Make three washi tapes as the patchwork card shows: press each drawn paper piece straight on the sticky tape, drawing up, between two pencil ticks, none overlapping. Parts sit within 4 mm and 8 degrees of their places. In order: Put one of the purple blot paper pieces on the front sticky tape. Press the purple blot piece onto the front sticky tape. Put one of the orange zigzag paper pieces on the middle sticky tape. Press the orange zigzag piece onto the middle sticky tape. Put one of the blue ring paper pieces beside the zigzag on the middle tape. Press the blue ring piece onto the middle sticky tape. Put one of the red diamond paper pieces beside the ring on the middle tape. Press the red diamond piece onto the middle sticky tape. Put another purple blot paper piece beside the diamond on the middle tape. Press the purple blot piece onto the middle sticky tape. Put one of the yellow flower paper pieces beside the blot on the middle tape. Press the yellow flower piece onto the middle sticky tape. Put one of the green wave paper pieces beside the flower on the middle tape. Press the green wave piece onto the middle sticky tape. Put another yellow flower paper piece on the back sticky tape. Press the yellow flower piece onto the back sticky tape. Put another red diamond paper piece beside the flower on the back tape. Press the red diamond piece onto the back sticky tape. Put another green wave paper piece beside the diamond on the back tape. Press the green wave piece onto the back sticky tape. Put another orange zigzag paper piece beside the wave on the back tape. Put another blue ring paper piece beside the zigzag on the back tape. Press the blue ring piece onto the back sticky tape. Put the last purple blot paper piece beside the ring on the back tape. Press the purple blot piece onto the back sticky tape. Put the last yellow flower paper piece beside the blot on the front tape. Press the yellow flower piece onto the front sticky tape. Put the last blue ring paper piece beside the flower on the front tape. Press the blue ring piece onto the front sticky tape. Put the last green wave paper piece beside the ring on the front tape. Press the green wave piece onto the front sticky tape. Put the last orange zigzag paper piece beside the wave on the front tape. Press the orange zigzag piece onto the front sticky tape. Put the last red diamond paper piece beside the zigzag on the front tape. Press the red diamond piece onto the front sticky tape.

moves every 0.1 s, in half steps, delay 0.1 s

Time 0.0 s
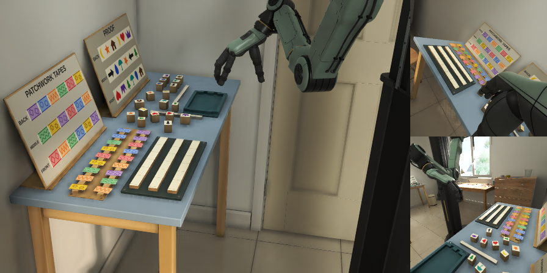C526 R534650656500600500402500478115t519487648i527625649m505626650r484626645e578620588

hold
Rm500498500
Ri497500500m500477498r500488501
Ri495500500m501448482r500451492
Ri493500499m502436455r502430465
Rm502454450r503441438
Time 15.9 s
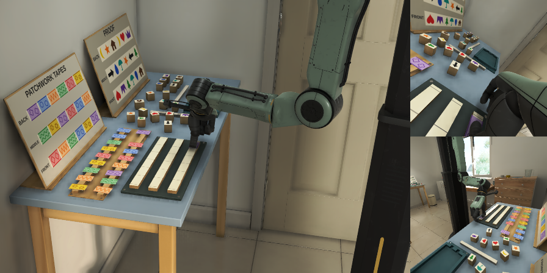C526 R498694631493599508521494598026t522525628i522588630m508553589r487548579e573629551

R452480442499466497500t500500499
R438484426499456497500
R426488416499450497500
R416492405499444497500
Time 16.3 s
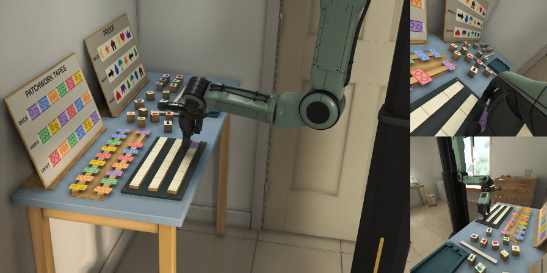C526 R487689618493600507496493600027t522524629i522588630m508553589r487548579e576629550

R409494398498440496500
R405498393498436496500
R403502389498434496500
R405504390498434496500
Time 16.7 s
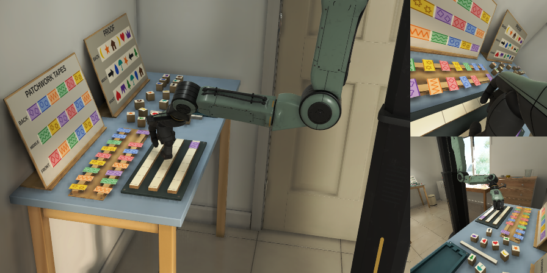C526 R471688599495600504459494591026t522525628i522588630m508553589r487548579e573629550

R407504394497436498500
R414508401497442498500
R420508410498446499500
R432508422498452499500
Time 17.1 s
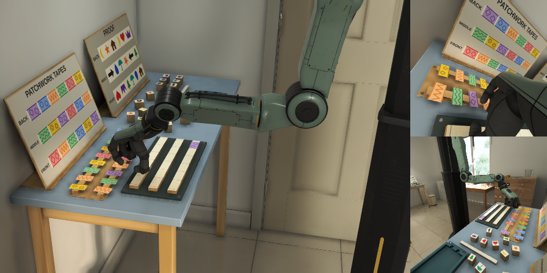C526 R449690573498600502418497557026t522525628i522588630m508553589r487548579e563628551

R442510436497462498500
R460510455497474498500
R474510471497482501500
R487506487
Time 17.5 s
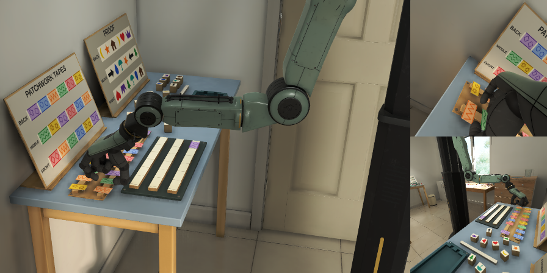C526 R436692558500600501405499531026t522525628i522588630m508553589r487548579e552626550

R497500498499498502500
R502500501
hold
hold
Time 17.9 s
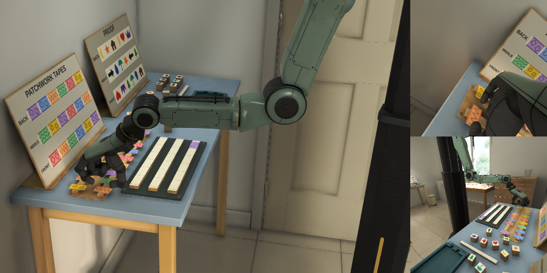C526 R435693556499600501404499527026t522525628i522588630m508553589r487548579e551625550

hold
R500514500
R500526500
R500520500
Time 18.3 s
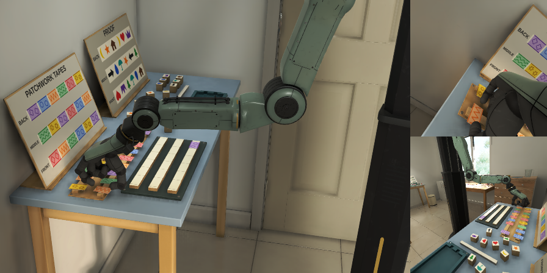C526 R435694556499600500404499527026t522525628i522588630m508553589r487548579e551625550

hold
R500500500
R500500500
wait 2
Rt500503500i500497500
Rt500505500i500495500
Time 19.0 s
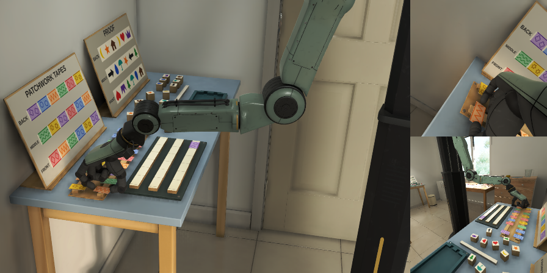C526 R435697556499600500404499527026t522525628i522588630m508553589r487548579e551625550

hold
Rt500503500i500495500
Rt500499500i500499500m500500499
Rm500500497r500500498
